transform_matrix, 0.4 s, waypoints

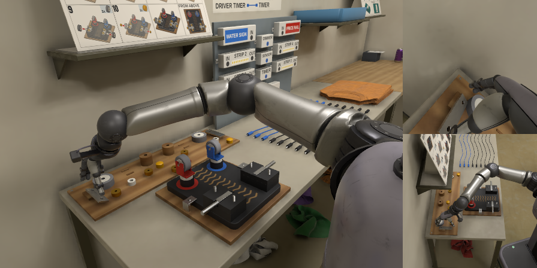R 663 -136 45, 6 16 -99, 93 -37 0, 81, tips 12 -11 103, 20 89 104, 5 89 106, -8 34 56. Base. Camera 153 268 426, 40 -82 -40, -91 -42 -5
matrix: 0.369 0.927 0.063 0.663 0.914 -0.374 0.160 -0.136 0.172 -0.001 -0.985 0.045; gripper: 0.081; thumb: 0.012 -0.011 0.103; index: 0.020 0.089 0.104; middle: 0.005 0.089 0.106; ring: -0.008 0.034 0.056
base: 0.000 0.000 0.000

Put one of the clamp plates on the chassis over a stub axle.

matrix: 0.361 0.931 0.060 0.664 0.918 -0.366 0.152 -0.134 0.164 0.000 -0.987 0.015; thumb: 0.012 -0.011 0.104; index: 0.020 0.089 0.105; middle: 0.005 0.090 0.105
